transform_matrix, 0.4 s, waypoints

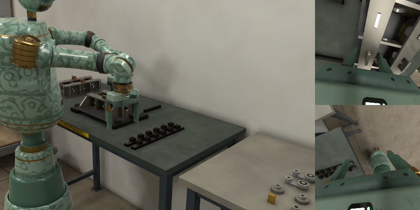R 392 -446 188, 0 0 -100, -86 -50 0, 110. L 431 194 88, 0 0 -100, -81 -58 0, 56. Base. Camera 267 -1600 650, 20 93 -32, 98 -20 3
right matrix: 0.504 -0.864 0.004 0.392 -0.864 -0.504 0.001 -0.446 0.002 -0.004 -1.000 0.188; gripper: 0.110
left matrix: 0.585 -0.811 0.004 0.431 -0.811 -0.585 0.000 0.194 0.003 -0.003 -1.000 0.088; gripper: 0.056
base: 0.000 0.000 0.000

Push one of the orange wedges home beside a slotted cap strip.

left matrix: 0.585 -0.811 0.004 0.431 -0.811 -0.585 -0.001 0.194 0.003 -0.003 -1.000 0.111
